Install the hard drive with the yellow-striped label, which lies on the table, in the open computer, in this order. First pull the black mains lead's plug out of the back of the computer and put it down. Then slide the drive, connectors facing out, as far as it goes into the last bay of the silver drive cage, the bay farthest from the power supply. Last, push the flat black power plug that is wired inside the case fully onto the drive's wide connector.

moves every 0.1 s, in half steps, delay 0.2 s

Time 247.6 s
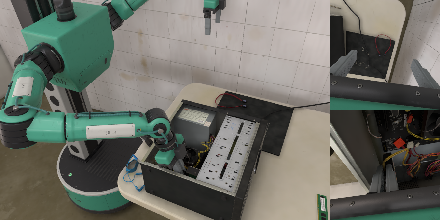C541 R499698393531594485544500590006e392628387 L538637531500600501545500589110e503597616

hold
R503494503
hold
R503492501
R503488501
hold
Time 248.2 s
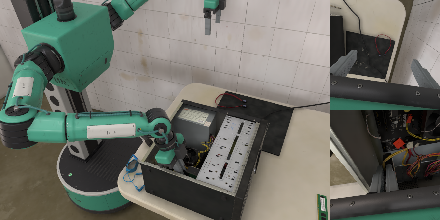C541 R499698393530594485544500590006e392628387 L538637531500600501545499589110e503597616

R502490499
R500496500
R500498500
hold
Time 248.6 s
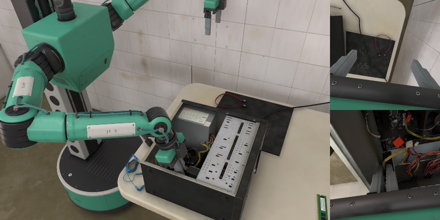C541 R500697393531594485543500590006e392628387 L538637531500600501545499589110e503597616

R500498500
R502496499
hold
R503498501
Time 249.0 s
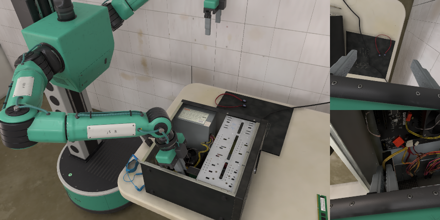C541 R500697393531594485544500590006e392628387 L538637531500600501545500589110e503597616

hold
hold
R502498499501500502500
hold
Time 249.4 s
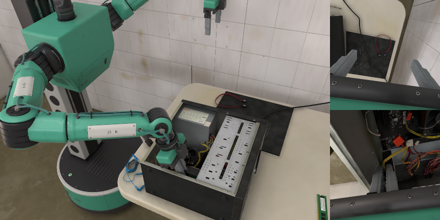C541 R500697392531594485544500590006e392628387 L538637531500600501545499589110e503597616

R504496500
R504498500
R502498499
hold
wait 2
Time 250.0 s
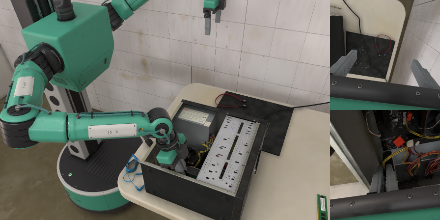C541 R500697392530594485544500590006e393628387 L538637531500600501545499589110e503597616

R499498503
hold
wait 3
R500498500500500500510 L499498503
R500498500500500500507
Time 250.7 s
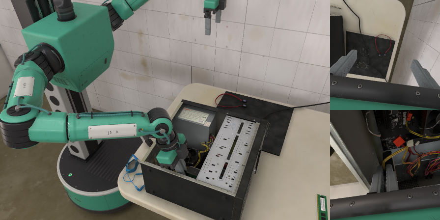C541 R500697392530594485544500590006e393628387 L538637531500600501545499589110e503597616

hold
hold
R497492503
R491476505
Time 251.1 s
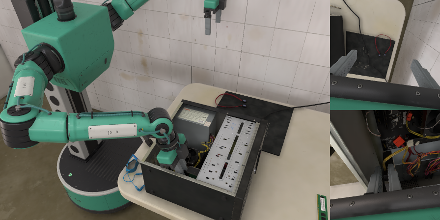C541 R500697392530594485544500590013e393628387 L538637531500600501545500589110e503597616

R486460508
R480446510
R476434511500500500540
R473418513500500500540e477468500
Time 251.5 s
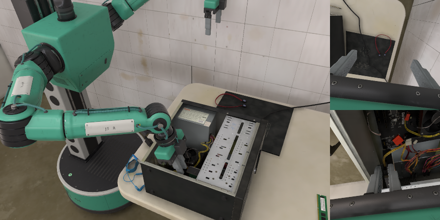C541 R499692393530594485544500590013e391627387 L538637531500600501545500589110e503597616

R472414515500500500537e477464502
R472416515e482468503
R475428514
R481442512
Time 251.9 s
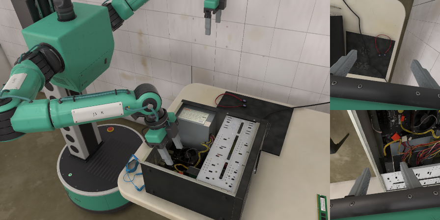C541 R493675396530594485544500590060e385621387 L538637531500600501545500589110e503597616

R488462507
R493480503
hold
hold
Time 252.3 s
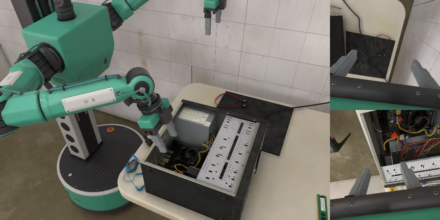C541 R490664397530594485544500590060e382617387 L538637531500600501545500589110e503597616

hold
hold
hold
hold
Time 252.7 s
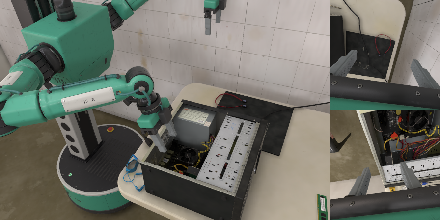C541 R490664397530594485544500590060e382617387 L538637531500600501545499589110e503597616

hold
hold
hold
hold
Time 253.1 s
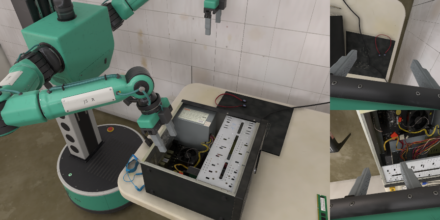C541 R490664397530594485544500590060e382617387 L538637531500600501545499589110e503597616

done
